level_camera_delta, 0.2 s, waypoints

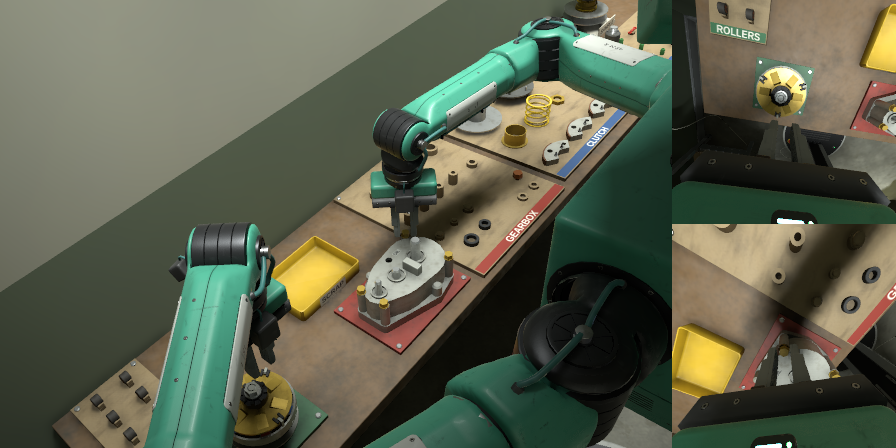R 45 801 856, 0 100 0, 100 0 -3, 19. L -177 705 512, 0 100 0, 66 0 75, 19. Base. Camera 880, -7 67 74, 99 10 0

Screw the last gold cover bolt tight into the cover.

R500501501500439500500 L500500500500500500500 B500500500
